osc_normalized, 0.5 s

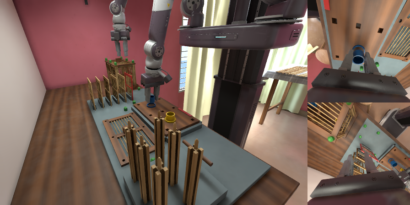R 371 -412 1046, 0 0 -100, -71 71 0, 34. L 354 -105 869, 0 -16 -99, 100 1 0, 35. Base. Camera 650 434 1137, -45 -79 -43, -86 51 -3

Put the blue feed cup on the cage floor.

[0.000, 0.002, 0.001, 0.000, 0.000, 0.000, 0.27, -0.002, -0.006, -0.044, 0.000, 0.000, 0.000, 1.00, 0.000, 0.000, 0.000]
